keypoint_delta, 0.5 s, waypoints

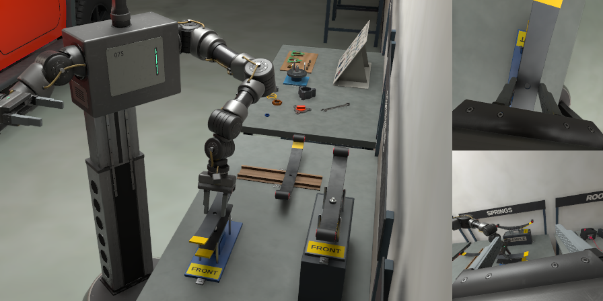R -451 596 1267, 98 7 -18, -18 -6 -98, 110. L -36 1021 1437, -8 96 -27, -96 0 27, 46. Camera 1169, 0 49 87, 100 0 0

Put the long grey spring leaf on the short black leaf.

R500499502500500500500499500 L500520496511500495491499501
